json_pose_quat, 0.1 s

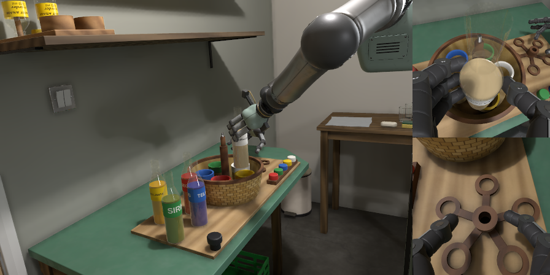R 577 -166 90, 9 73 -68, 99 -13 -1, 58, tips 0 -39 145, 23 103 129, 0 37 147, -23 102 130. L 489 179 274, 70 -41 -59, -51 -86 0, 47, tips 0 33 144, 23 -26 147, 0 -32 147, -23 -27 146. Camera 106 1218 564, 43 -86 -26, -90 -42 -9
{"right": {"position": [0.577, -0.166, 0.090], "rotation": [0.266, -0.690, -0.604, -0.297], "gripper": 0.058, "thumb": [0.000, -0.039, 0.145], "index": [0.023, 0.103, 0.129], "middle": [0.000, 0.037, 0.147], "ring": [-0.023, 0.102, 0.130]}, "left": {"position": [0.489, 0.179, 0.274], "rotation": [0.120, 0.860, -0.235, 0.437], "gripper": 0.047, "thumb": [0.000, 0.033, 0.144], "index": [0.023, -0.026, 0.147], "middle": [0.000, -0.032, 0.147], "ring": [-0.023, -0.027, 0.146]}}

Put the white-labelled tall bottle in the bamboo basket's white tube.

{"right": {"middle": [0.000, 0.036, 0.146], "ring": [-0.023, 0.103, 0.129]}, "left": {"position": [0.504, 0.127, 0.268], "rotation": [0.113, 0.864, -0.220, 0.439], "gripper": 0.032, "thumb": [0.000, 0.000, 0.132], "index": [0.023, -0.007, 0.141], "middle": [0.000, -0.013, 0.142], "ring": [-0.023, -0.008, 0.140]}}
